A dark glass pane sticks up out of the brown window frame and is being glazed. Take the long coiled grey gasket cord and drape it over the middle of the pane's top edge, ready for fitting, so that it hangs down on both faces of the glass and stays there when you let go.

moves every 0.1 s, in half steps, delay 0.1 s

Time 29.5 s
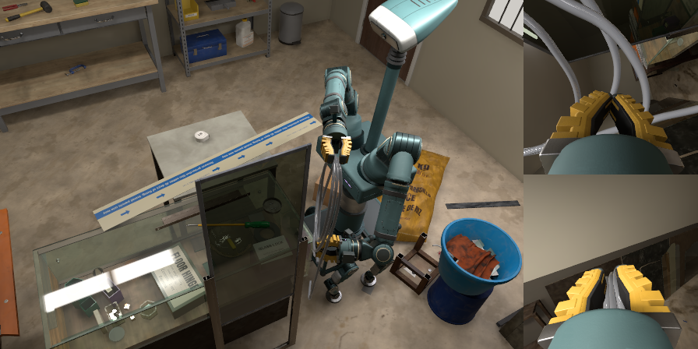C548 R554706454493500400400500507012e575732582 L550789435400500508497590456000e618736494

hold
hold
hold
hold
hold
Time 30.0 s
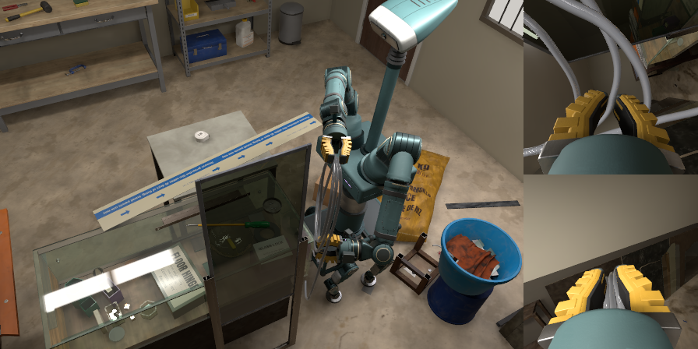C548 R554706454493500400400500507012e575732582 L550789435400500508497590456023e618736494

hold
hold
L497500501
L491500500
L489502500
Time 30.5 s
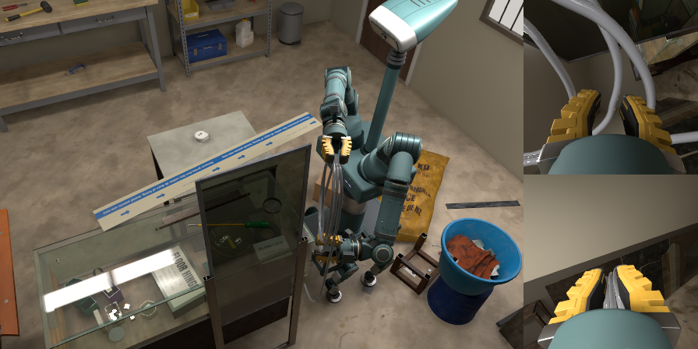C548 R554706454493500400400500507012e575732582 L549789435400500508497590456030e618736494

L494502499
hold
hold
hold
hold
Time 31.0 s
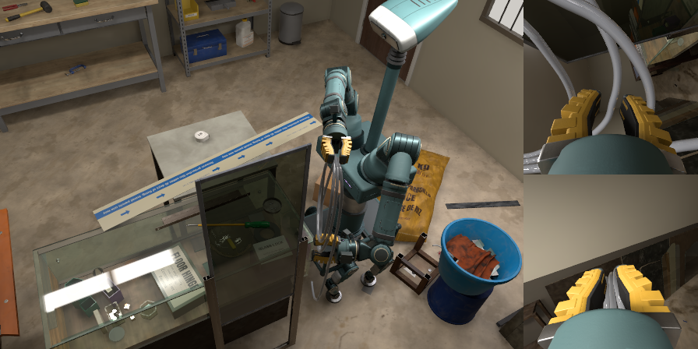C548 R554706454493500400400500507012e575732582 L548789435400500508497590456030e617736494

hold
hold
hold
hold
hold
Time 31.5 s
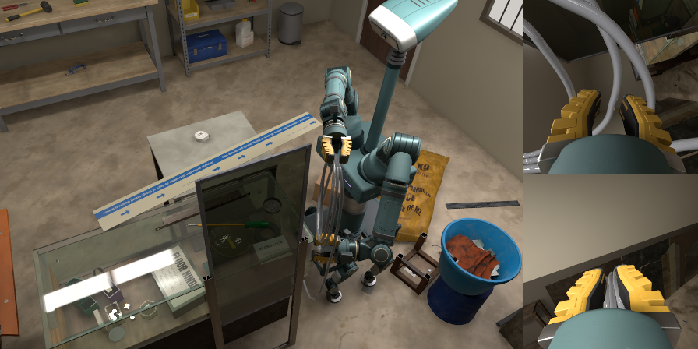C548 R554706454493500400400500507012e575732582 L548789435400500508497590456030e617736494

hold
hold
hold
hold
hold
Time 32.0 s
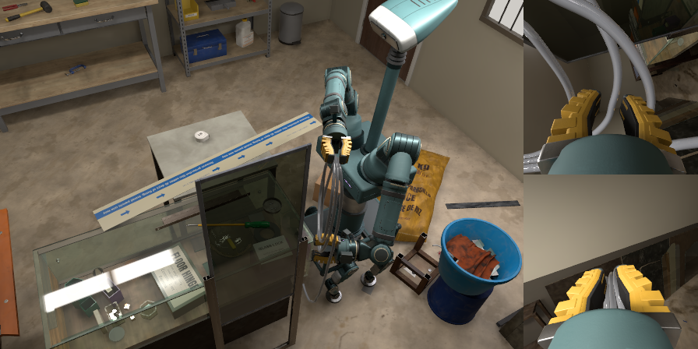C548 R554706454493500400400500507012e575732582 L548789435400500508497590456030e617736494

hold
hold
hold
hold
hold
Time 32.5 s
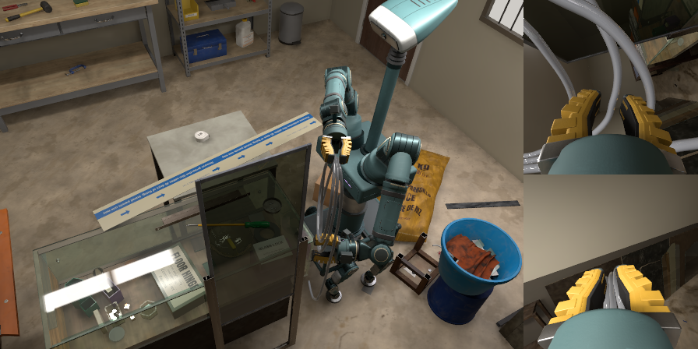C548 R554706454493500400400500507012e575732582 L548789435400500508497590456030e617736494

hold
hold
hold
hold
hold
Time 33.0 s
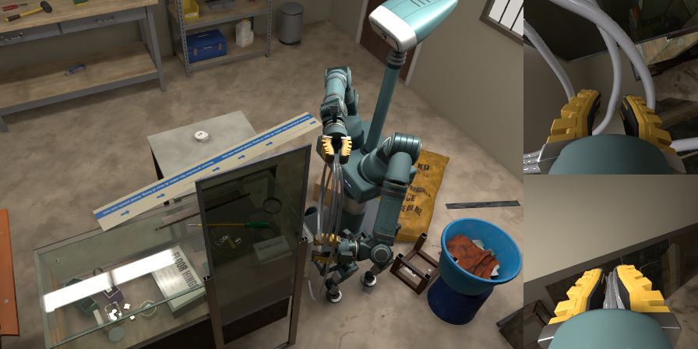C548 R554706454493500400400500507012e575732582 L548789435400500508497590456030e617736494

hold
hold
hold
hold
hold
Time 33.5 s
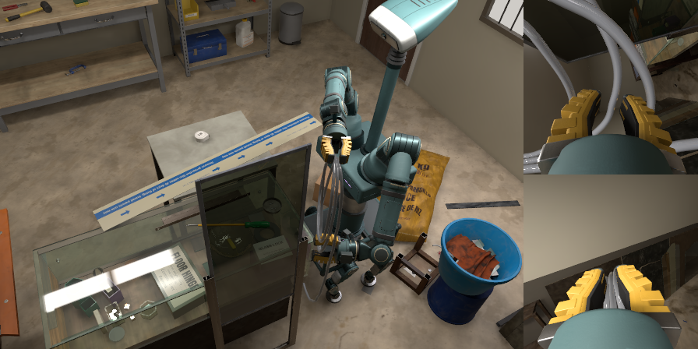C548 R554706454493500400400500507012e575732582 L548789435400500508497590456030e617736494

hold
hold
hold
hold
hold
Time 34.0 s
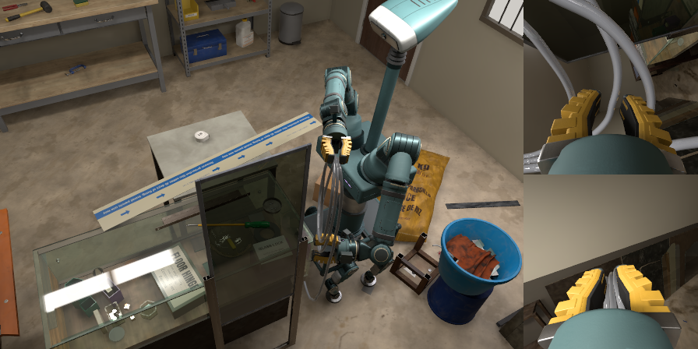C548 R554706454493500400400500507012e575732582 L548789435400500508497590456030e617736494

hold
hold
hold
hold
hold
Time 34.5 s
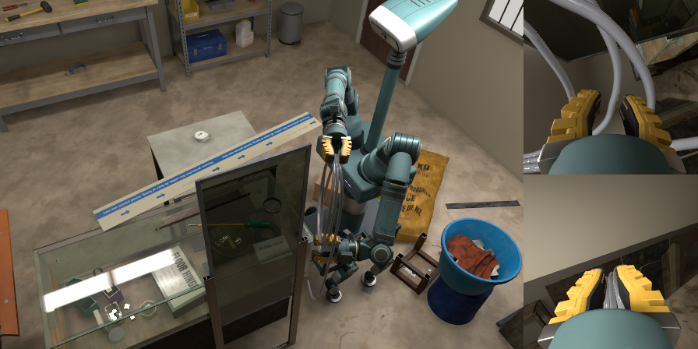C548 R554706454493500400400500507012e575732582 L548789435400500508497590456030e617736494

hold
hold
hold
hold
hold
